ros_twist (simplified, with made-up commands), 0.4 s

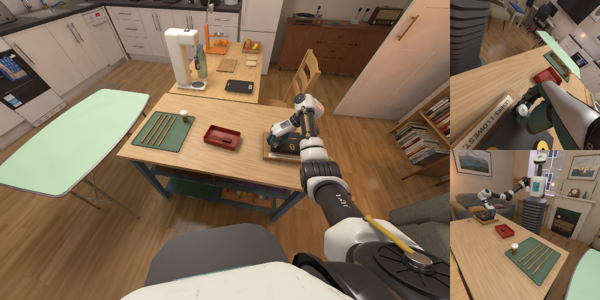R 532 -346 837, 0 0 -100, 5 100 0, 19, tips 15 30 124, 24 64 126, 6 64 125, -10 40 63, -21 39 57. Base. Head -9 50. Camera 91 -16 1424, 60 -9 -80, -15 -99 0

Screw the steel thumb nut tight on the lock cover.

twist: {linear: {x: -0.001, y: -0.001, z: -0.001}, angular: {x: 0.00, y: 0.01, z: -0.68}}
gripper: {position: 0.005}
thumb: {thumb_x: 0.000, thumb_y: -0.008, thumb_z: 0.002}
index: {index_x: 0.000, index_y: 0.000, index_z: 0.000}
middle: {middle_x: 0.000, middle_y: 0.000, middle_z: 0.000}
ring: {ring_x: 0.000, ring_y: 0.000, ring_z: -0.010}
little: {little_x: 0.000, little_y: 0.001, little_z: -0.007}
cmd_vel: {linear: {x: 0.000, y: 0.000}, angular: {z: 0.000}}
head: {pan: 0.00, tilt: 0.00}
